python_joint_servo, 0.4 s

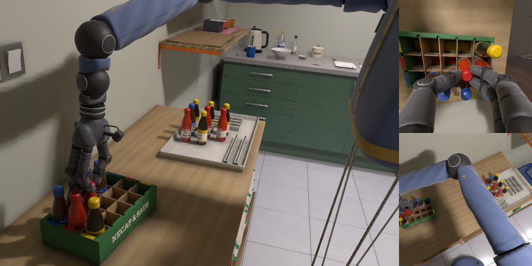R joints 89 2 -110 79 -65 3 83, 775 195 166, 1 9 -100, 8 99 9, 16, tips 0 -19 176, 15 20 177, -15 20 177. Torso joints 930. Base. Camera 288 879 663, 26 -88 -39, -95 -31 7
arm.servo_j([1.559, 0.034, -1.914, 1.384, -1.138, 0.053, 1.442])
arm.gripper.move(0.016)
arm.move_thumb(0.000, -0.019, 0.176)
arm.move_index(0.015, 0.020, 0.177)
arm.move_middle(-0.015, 0.020, 0.177)
torso.move(0.930)
base.move(0.000, 0.000, 0.000)

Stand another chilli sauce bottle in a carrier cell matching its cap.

arm.servo_j([1.557, 0.032, -1.915, 1.382, -1.137, 0.053, 1.441])
arm.gripper.move(0.023)
arm.move_thumb(0.000, -0.022, 0.176)
arm.move_index(0.015, 0.024, 0.177)
arm.move_middle(-0.015, 0.024, 0.177)
